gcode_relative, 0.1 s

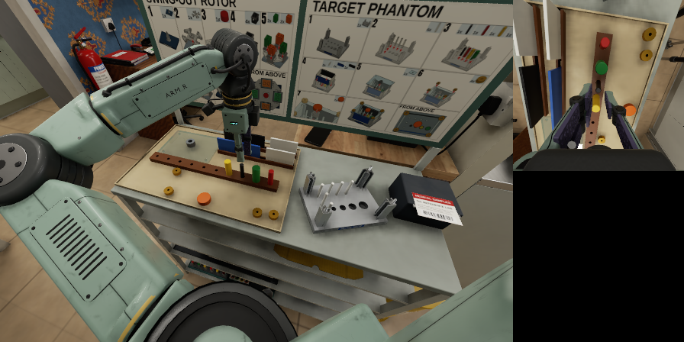R 622 -153 983, -1 0 -100, -84 55 1, 21. Base. Head -23 47. Camera 230 -31 1347, 63 -27 -73, -39 -92 0

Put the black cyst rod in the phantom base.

G91 G1 X0.4 Y-0.2 Z-3.0 A0.1 B-0.4 C0.2 S20.9
